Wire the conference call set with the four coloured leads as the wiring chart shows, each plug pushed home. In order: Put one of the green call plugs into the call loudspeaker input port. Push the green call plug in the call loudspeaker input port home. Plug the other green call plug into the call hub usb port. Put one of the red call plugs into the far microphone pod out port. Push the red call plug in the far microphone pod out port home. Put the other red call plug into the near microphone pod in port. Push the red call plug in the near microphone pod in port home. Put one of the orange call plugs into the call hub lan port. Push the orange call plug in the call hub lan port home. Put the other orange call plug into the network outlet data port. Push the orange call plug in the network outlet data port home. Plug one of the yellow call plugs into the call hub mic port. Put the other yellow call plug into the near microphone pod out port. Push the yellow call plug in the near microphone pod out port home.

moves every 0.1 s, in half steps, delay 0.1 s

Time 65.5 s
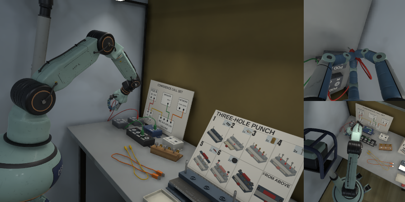C513 R439597605447579531470448580002t500494641i510503643m490502643e437496524

R526508546535492488500
R526518546534492487500
R529534548532494486500
R532548545529494487500
R520548527520496490500
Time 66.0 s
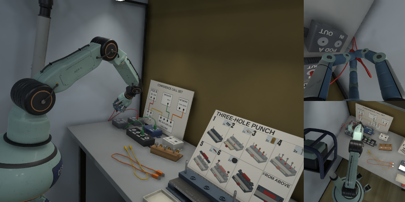C513 R448603619453571552456430556001t500494641i510503643m490502643e442506528

R506542509509498494500
R499524502504500498500
R500508500
Rm518496489
hold
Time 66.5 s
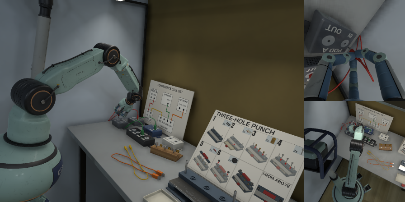C513 R449609621454570555454428552001t500494641i510503643m490502643e443510529

R498502499
R501510496501500498500
R501518491504500498500
R502514494
hold
R500500500
